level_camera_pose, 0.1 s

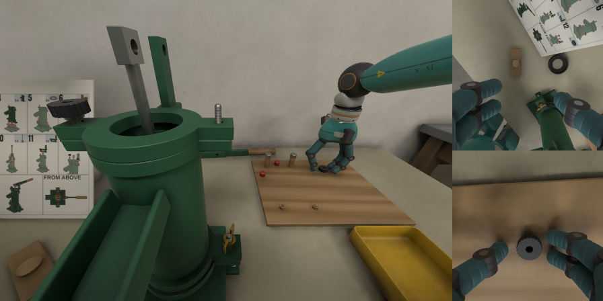R 288 280 390, -1 100 1, 100 1 0, 38, tips 0 -28 146, 12 27 146, -12 27 147. L -334 -65 196, 0 100 0, 57 0 82, 52, tips 0 35 145, 12 -33 146, -12 -35 146. Base. Head 0 30. Camera 309, 0 50 87, 100 0 0
R572570347499600501600501500038t500500500i500500500m500500500 L416484299500600500557500582052t500500500i500500500m500500500 B500500500 E500500

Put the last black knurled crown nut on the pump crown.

R572570347499600501600501500021t500511500i500491500m500490500 Li500499500
